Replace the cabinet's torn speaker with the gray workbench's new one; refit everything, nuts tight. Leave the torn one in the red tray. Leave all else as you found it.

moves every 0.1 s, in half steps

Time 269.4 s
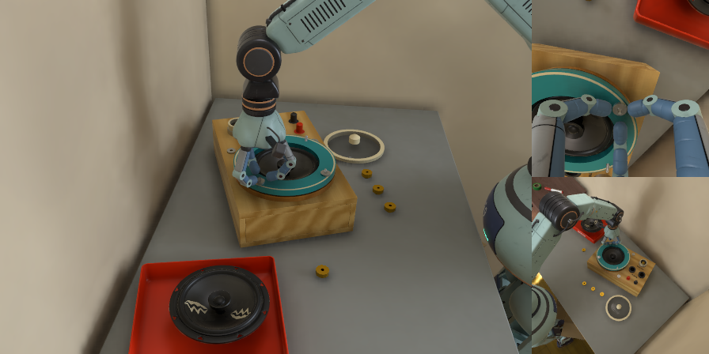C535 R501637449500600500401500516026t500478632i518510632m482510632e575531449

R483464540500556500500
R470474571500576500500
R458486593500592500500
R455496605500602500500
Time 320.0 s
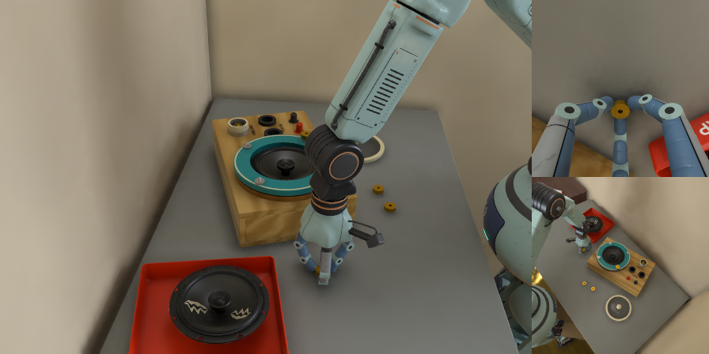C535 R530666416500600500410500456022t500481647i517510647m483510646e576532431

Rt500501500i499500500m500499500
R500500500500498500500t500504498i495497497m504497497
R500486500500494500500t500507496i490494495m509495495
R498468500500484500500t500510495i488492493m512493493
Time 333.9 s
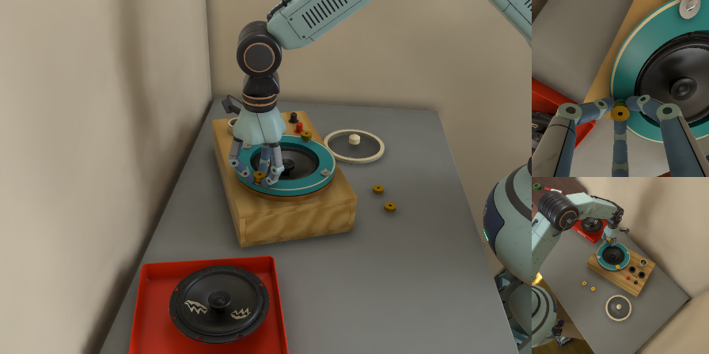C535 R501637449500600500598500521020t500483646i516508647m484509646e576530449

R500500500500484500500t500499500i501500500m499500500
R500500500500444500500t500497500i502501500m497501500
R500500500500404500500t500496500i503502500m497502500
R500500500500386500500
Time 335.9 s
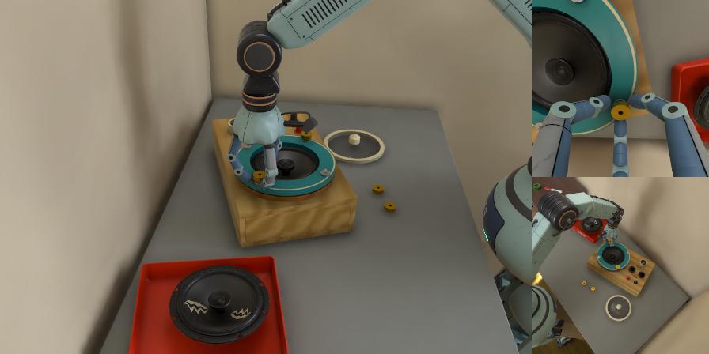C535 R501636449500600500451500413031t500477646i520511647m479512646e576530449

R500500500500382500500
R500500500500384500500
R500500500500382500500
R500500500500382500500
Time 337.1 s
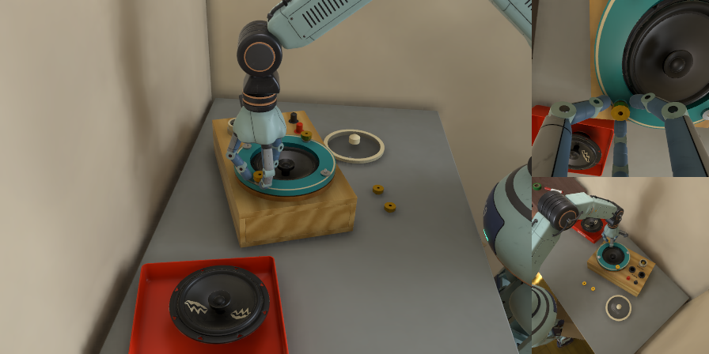C535 R501636449500600500598500480031t500477646i520511647m479512646e576530449

R500500500500502500500t500504500i496498500m504498500
R500500500500504500500
R500500500500508500500i495498500m504498500
R500500500500518500500t500504500i495498500m504498500
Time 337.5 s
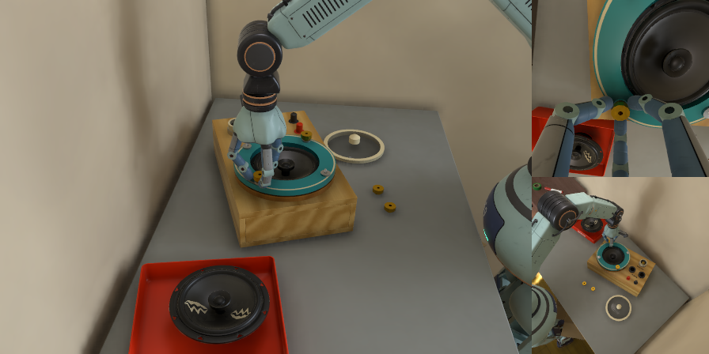C535 R501636449500600500597500477023t500480646i517510647m483510646e576530449

R500500500500556500500i496498500m504498500
R500500500500596500500t500499500i498499499m501499499
R500500500500614500500t500503498i494497496m505496497
R500502500500618500500t500506497i490495494m509494495
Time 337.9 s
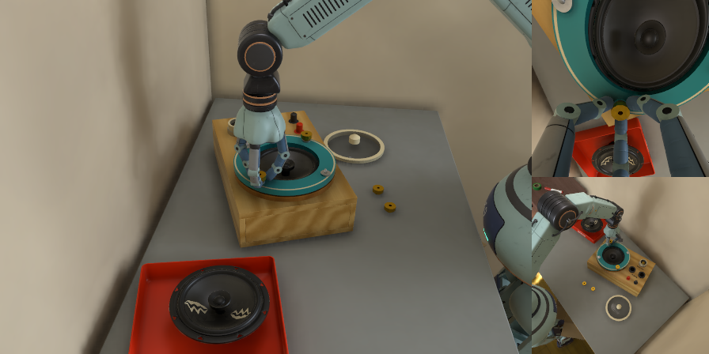C535 R502636449500600500565500424021t500481646i516508647m484510646e576530449

R500500500500616500500t500508497i488494494m510493495
R498500500498618500500i489495495
R498500500498618500500
R498500500500618500500t500506497
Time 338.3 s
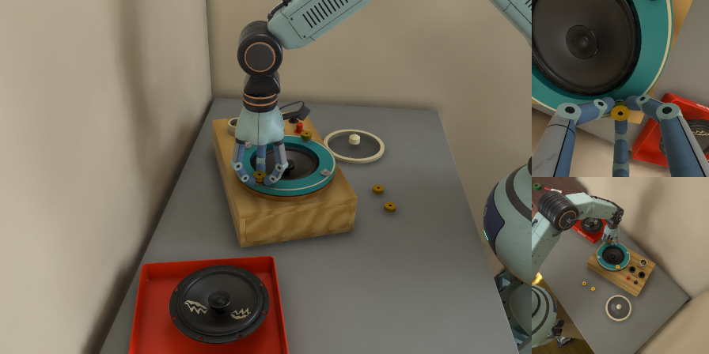C535 R502637449500600500482500402019t500483646i515507646m485510646e576530449

R498500500500616500500
R498500500500620500500i488496495
R498500502500616500500
R500500502500616500500
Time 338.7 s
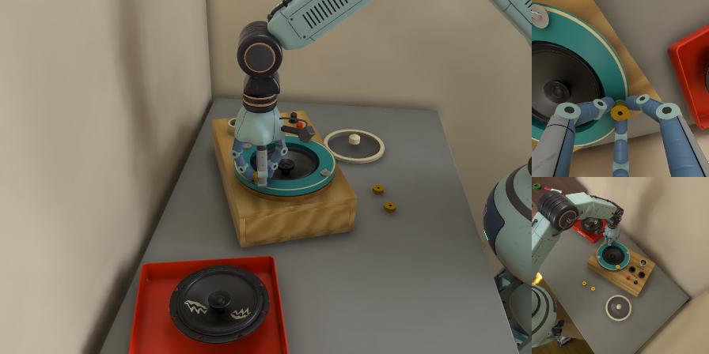C535 R501637449500600500412500452019t500482646i515507646m485510646e576530449

R500500502500618500500
R500500502500618500500
R500500502500618500500
R500500502500616500500
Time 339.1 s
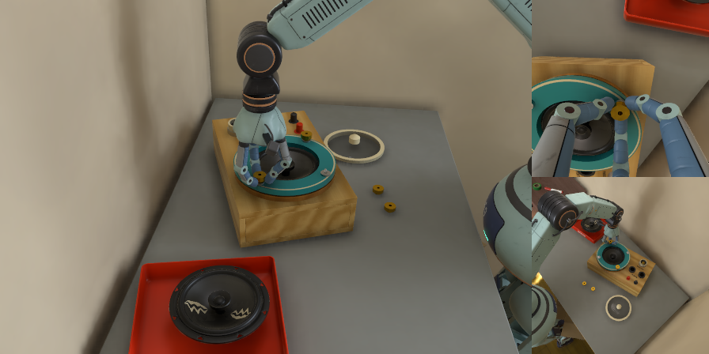C535 R501637449500600500407500538019t500482646i515507646m485510646e576530449

R500500502500618500500
R500500502500618500500i488497494
R500500502500618500500
R502500500500618500500
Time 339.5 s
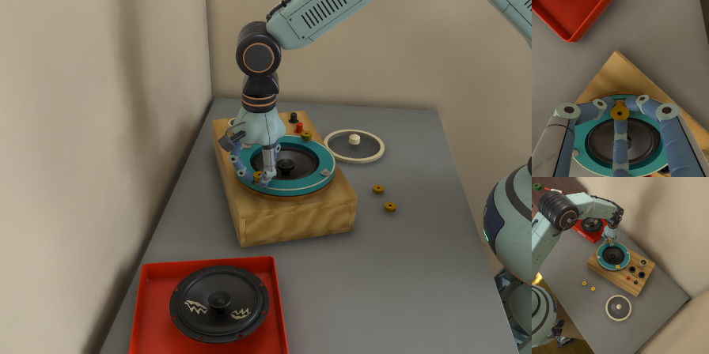C535 R501637449500600500472500596019t500482646i515507646m485509646e576531449

R502500500500618500500i488498495
R502500500500616500500
R502500500500616500500
R500500500500616500500
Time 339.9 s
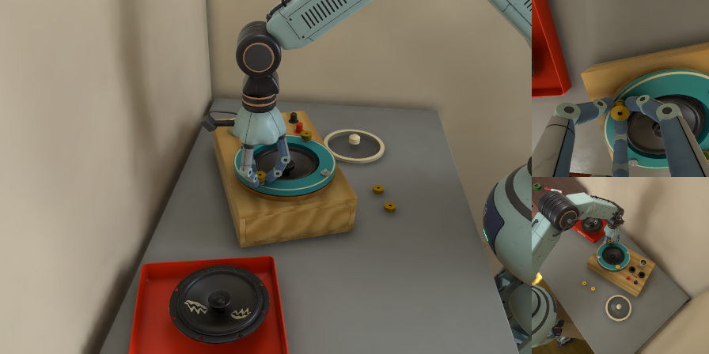C535 R501637449500600500557500582019t500482646i515507646m485509646e576531449

R500500500500618500500
R500500500500610500500
R500500500500566500500
R500500498502524500500
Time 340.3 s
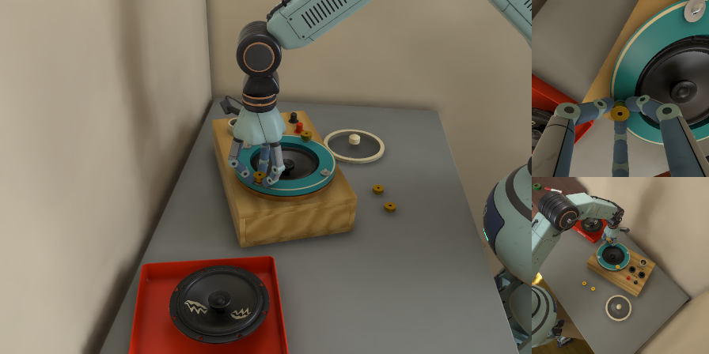C535 R501637449500600499597500523019t500482645i515508646m485509646e576531449

hold
hold
R500500500500494500500t500505498i491498496m508495496
R500500500500484500500t500502500i497499499m503498499
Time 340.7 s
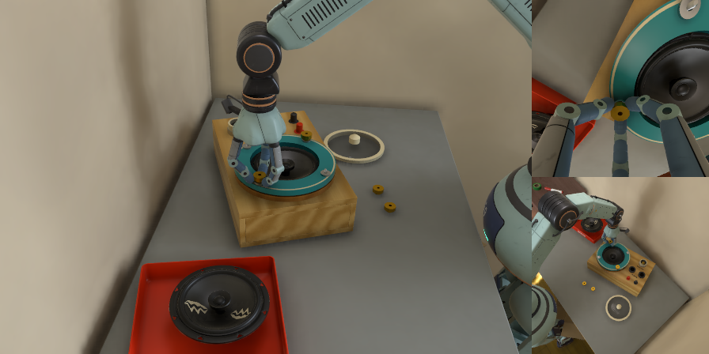C535 R501637449500600500597500523019t500482645i514508646m484509646e576531449

R500500500500446500500t500499500i501500500m499501500
R500500498500406500500t500497500i503501500m498502500
R500500500500388500500t500497500i503501500m498502500
R500500500500388500500t500498500
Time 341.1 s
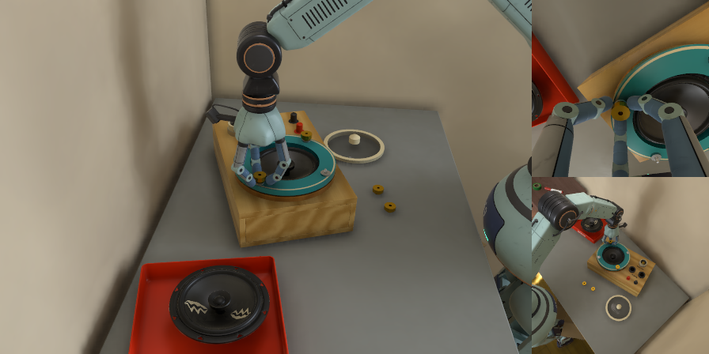C535 R501637449500600500567500574025t500479646i517509646m482511646e576530449

R500500500500386500500i502501500m498501500
R500500500500386500500t500499500i502502500
R500500500500386500500i502502500
R500500500500386500500t500499500m499500500
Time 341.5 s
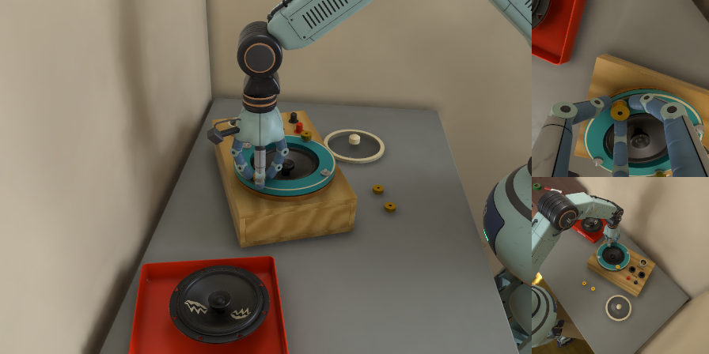C535 R501637449500600500487500599029t500478646i519511646m481512646e576530449

R500500500500386498500
R500500500500384498500
R500500500500386500500t500499501
R500500500500384500500
